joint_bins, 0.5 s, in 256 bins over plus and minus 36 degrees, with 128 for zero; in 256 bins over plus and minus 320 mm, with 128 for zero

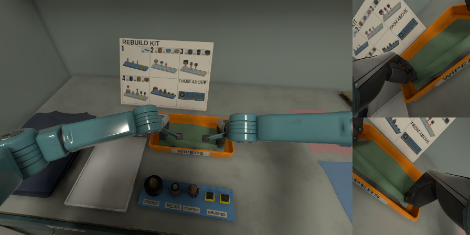R joints 94 27 -112 98 -139 61 -88, 555 -103 38, 0 0 -100, 100 0 0, 0, tips 15 34 124, 20 46 124, 5 47 124. L joints 67 29 -76 99 28 -77 70, 554 106 37, 0 0 -100, -100 0 0, 0, tips 17 -45 125, 22 -59 125, 4 -47 126. Torso joints 282. Base. Head 7 45. Camera 159 10 540, 71 9 -70, 12 -99 0

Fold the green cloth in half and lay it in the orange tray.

127 128 128 129 126 128 129 0 128 128 128 128 128 128 128 128 128 130 129 123 129 129 129 132 0 128 128 128 128 128 128 128 128 128 128 128 128 128 128 128
